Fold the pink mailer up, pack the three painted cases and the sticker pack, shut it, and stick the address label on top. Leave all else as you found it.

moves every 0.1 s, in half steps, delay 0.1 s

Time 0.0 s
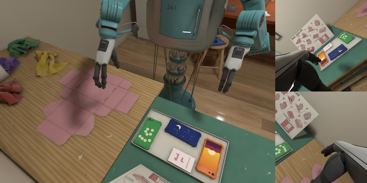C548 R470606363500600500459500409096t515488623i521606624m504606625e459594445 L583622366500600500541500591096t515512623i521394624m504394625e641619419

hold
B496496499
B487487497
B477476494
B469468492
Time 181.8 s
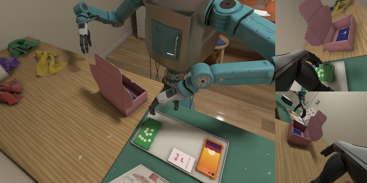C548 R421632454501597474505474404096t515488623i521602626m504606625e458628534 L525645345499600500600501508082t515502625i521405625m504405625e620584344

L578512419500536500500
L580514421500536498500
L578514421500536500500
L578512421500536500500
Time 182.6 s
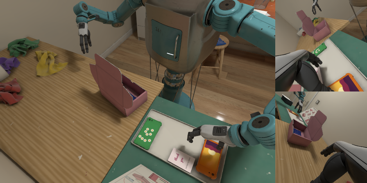C548 R421632454501597474505474404096t515488623i521602626m504606625e458628534 L559651310498600501590503457082t515502625i521405625m504405625e625583347

L514504484500508498500
hold
hold
hold
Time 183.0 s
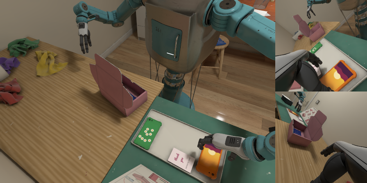C548 R421632454501597474505474404096t515488623i521602626m504606625e458627534 L564652304498600501586502449082t515502625i521405625m504405625e621584345

hold
hold
hold
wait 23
L483526512505496508500
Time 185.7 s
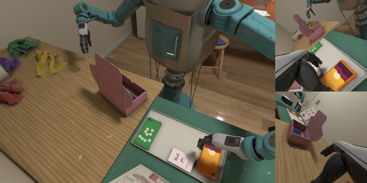C548 R421632454501597474505474404096t515488623i521602626m504606625e458627534 L564652304499600501586502449082t515502625i521405625m504405625e621584345

L466552522507494511500
L473554515505496509500
L489540505
L489522507
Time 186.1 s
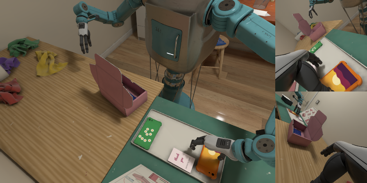C548 R421632454501597474505474404096t515488623i521602626m504606625e458627534 L559661308492600504587509452082t515502625i521405625m504405625e619587344

L483506510498500498500t500502500i500498500m500498500
L502496500497500492500t500501500
L525492485495500489500m500498500
L525508487495500492500
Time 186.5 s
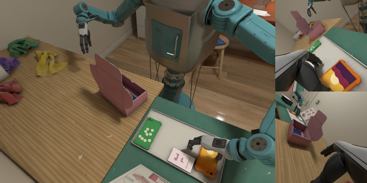C548 R421632454501597474505474404096t515488623i521602626m504606625e458627534 L559662308496600503587505452086t515504624i521403625m504403625e618588344

L509528495
L500526500
hold
hold
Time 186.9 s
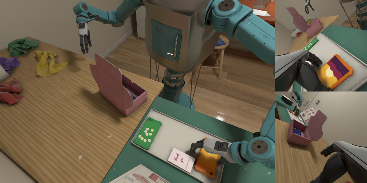C548 R421632454501597474505474404096t515488623i521602626m504606625e458627534 L561666307498600501587502451086t515504624i521403625m504403625e618589344

Lt500497500i500503500m500503500
Lt500492500i500508500m500509500
Lt500488500i500512500m500512500
Lt500488500i500512500m500512500
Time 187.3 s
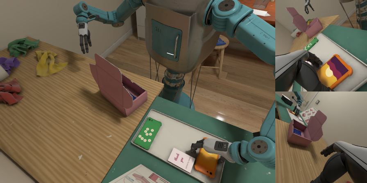C548 R421632454501597474505474404096t515488623i521602626m504606625e458627534 L561666307498600501587502451076t515500624i521408625m504408625e618589344

Lt500499500i500501500m500501500
Lt500493500i500502500m500501500
Lt500486500i500506500m500502499
Lt500483500i500509500m500505500
hold
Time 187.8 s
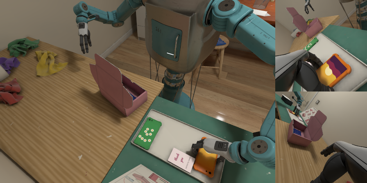C548 R421632454501597474505474404096t515488623i521602626m504606625e458627534 L561666307498600501587502451067t515495624i521413625m504412625e618589344

Lt501483499i500511499m500507499
Li499511500m500508499
hold
L500498500
L500488500
L500472500
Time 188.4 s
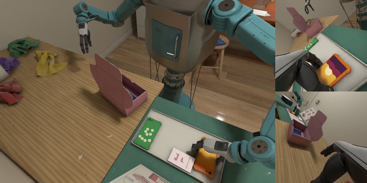C548 R421632454501597474505474404096t515488623i521602626m504606625e458627534 L561665307498600501587502451066t515494624i521413626m504413625e618589344

L502450500
L500438500
L500458500
L500484500
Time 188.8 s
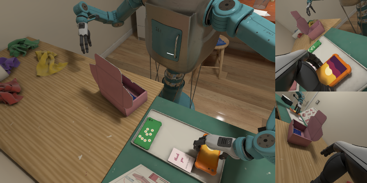C548 R421632454501597474505474404096t515488623i521602626m504606625e458627534 L561656307498600501587502451066t515494624i521413626m504413625e621586345

hold
hold
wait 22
Lt500483499i500511499m500506499
hold
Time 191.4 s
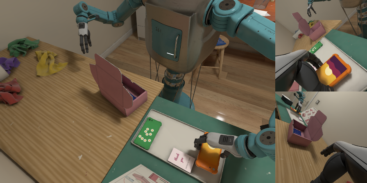C548 R421632454501597474505474404096t515488623i521602626m504606625e458627534 L561654307498600501587502451066t515494624i521413626m504413625e621585345

hold
hold
hold
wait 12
L471484531500486500500
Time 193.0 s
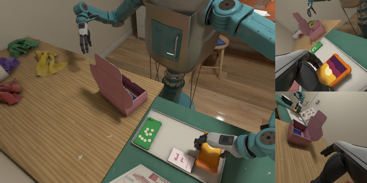C548 R421632454501597474505474404096t515488623i521602626m504606625e458627534 L561654307498600501587502451066t515494624i521414625m504413625e621585345

L443470563500472500500
L432462576500468500500
L432464576500468500500
L430474576500468500500
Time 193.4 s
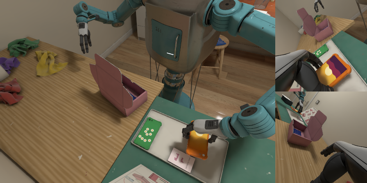C548 R421632454501597474505474404096t515488623i521602626m504606625e458627534 L550648319499600500595501469066t515494624i521414625m504413625e627582348

L428484578500468500500
L428488580500468502500
L428488580502466502500
L428488580502466502500e465506478
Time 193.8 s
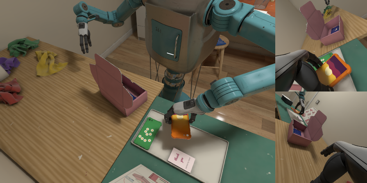C548 R421632454501597474505474404096t515488623i521602626m504606625e458627534 L535645336499600499600501492066t515494624i521414625m504413625e628581348

L428488580500468502500e446504470
L428486578500468500500e432512465
L426488577500466500500
L424490573500466502500
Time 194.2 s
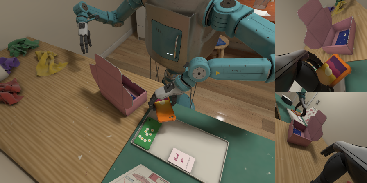C548 R421632454501597474505474404096t515488623i521602626m504606625e458628534 L519642354500600499599501516066t515494624i521414625m504413625e617583342

L419492569500466502500
L415494566500466502500e357528482
L413494564500466502500e349524497
L412498562500468500500e348524513
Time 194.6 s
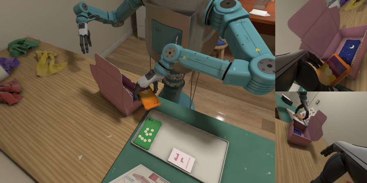C548 R421632454501597474505474403096t515488623i521602626m504606625e458628534 L502641369499600499592502540066t515494624i521414625m504413625e590590337

L412502562500468500500e352524530
L412506562500468500500e358522546
L416512560500470502500e373522556
L431532550500476502500e405528555
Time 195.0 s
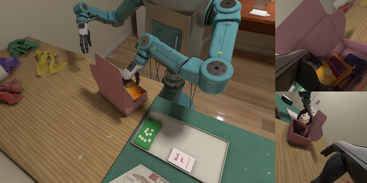C548 R421632454501597474505474403096t515488623i521602626m504606625e458627534 L483641382499600499579501561066t515494624i521414625m504413625e558595343

L450552536498484500500e439534547
L472574519498492500500e473540533
L489584507e498542520
L498572502e507534509
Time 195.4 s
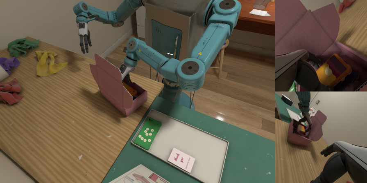C548 R421632454501597474505474404096t515488623i521602626m504606625e458628534 L474654389499600498572502569066t515494624i521414625m504413625e543602353

L502550500t500487500i500508500m500505500e507524505
L502526500t500496500i500503500m500502500e506512501
Lt500501500i500499500m500499500
Lt500501500i500499500m500499500
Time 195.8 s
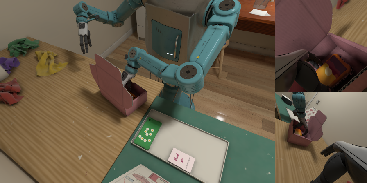C548 R421632454501597474505474404096t515488623i521602626m504606625e458628534 L474663389499600498573502569067t515495624i521413625m504413625e544607355

Lt500501500i500498500m500498500
Lt500502500i500497500m500497500
Lt500505500i500493500m500494500
Li500493500m500494500
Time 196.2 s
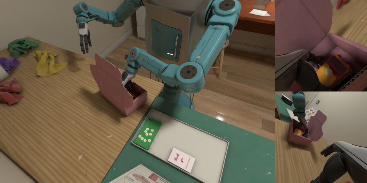C548 R421632454501597474505474404096t515488623i521602626m504606625e458628534 L474663389499600498573502569072t515498624i521410625m504410625e544607355

hold
Li500499500
hold
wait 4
L500484500
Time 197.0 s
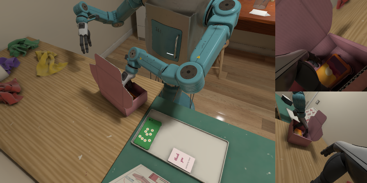C548 R421632454501597474505474404096t515488623i521602626m504606625e458628534 L474663389499600498573502569082t515502624i521405625m504405625e544607355

L500466500
L504448500
L508436497
L511428495e500462484
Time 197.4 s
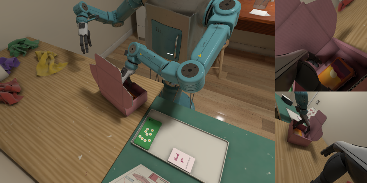C548 R421632454501597474505474404096t515488623i521602626m504606625e458628534 L474655388499600498573502569082t515502624i521405625m504405625e544605354

L515428492500502500500e506458481
L532454480500516500500e537470468
L549482466500530500500e573480452
L558496457502536498500
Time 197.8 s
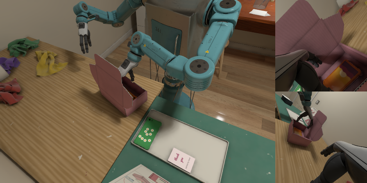C548 R421632454501597474505474404096t515488623i521602626m504606625e458628534 L480643385498600498578502563082t515502624i521405625m504405625e548597349

L556496458502538498500
L556496460500538500500
L558498459500538500500
L558498459500538500500
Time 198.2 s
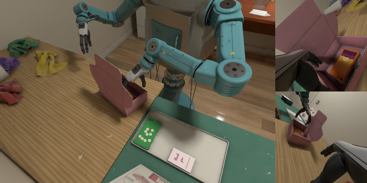C548 R421632454501597474505474404096t515488623i521602626m504606625e458628534 L492642376498600499592502538082t515502624i521405625m504405625e569594339

L554500458500538500500
L537508450502538498500e584472497
L517516440502538498500
L509518433500538500500
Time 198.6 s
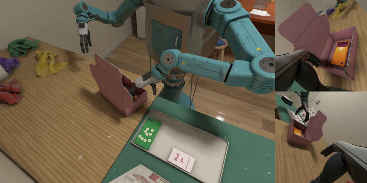C548 R421632454501597474505474404096t515488623i521602626m504606625e458628534 L501643366499600500599501511082t515502624i521405625m504405625e590589336

L508520431500538500500
L508518431500538500500
L506518431500538500500
L507518433500540500500
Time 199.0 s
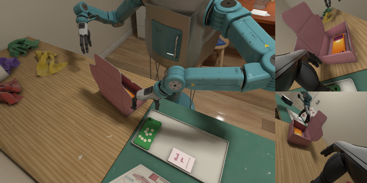C548 R421632454501597474505474404096t515488623i521602626m504606625e458628534 L503647351499600500598501483082t515502624i521405625m504405625e597586337

L507520433500540500500
L507518433498538500500
L507518439498536500500
L504510463500524500500
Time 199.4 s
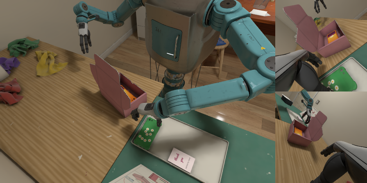C548 R421632454501597474505474404096t515488623i521602626m504606625e458628534 L504651337499600501590501456082t515502624i521405625m504405625e594589337

hold
L500500500
hold
hold
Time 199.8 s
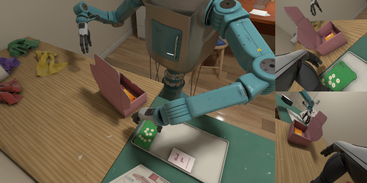C548 R421632454501597474505474404096t515488623i521602626m504606625e458628534 L505652334499600501586502449082t515502624i521405625m504405625e592590337

hold
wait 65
L515528492495500494500
L528552485493500489500
L523554487495500491500
